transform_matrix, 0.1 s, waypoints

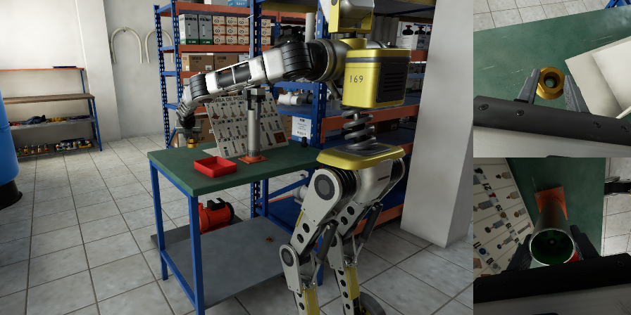R 443 91 202, 0 0 -100, -100 0 0, 59. L 658 295 89, 60 -36 -71, -52 -86 0, 39. Base. Camera -651 853 426, 81 -50 -30, -53 -85 -2
right matrix: 0.003 -1.000 0.000 0.443 -1.000 -0.003 0.001 0.091 -0.001 0.000 -1.000 0.202; gripper: 0.059
left matrix: 0.607 -0.516 0.604 0.658 -0.366 -0.856 -0.364 0.295 0.705 0.000 -0.709 0.089; gripper: 0.039
base: 0.000 0.000 0.000

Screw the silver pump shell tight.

right matrix: -0.038 -0.999 0.000 0.442 -0.999 0.038 0.001 0.091 -0.001 0.000 -1.000 0.202; gripper: 0.054
left matrix: 0.603 -0.517 0.608 0.658 -0.363 -0.856 -0.368 0.295 0.710 0.001 -0.704 0.091; gripper: 0.034
base: 0.000 0.000 0.001
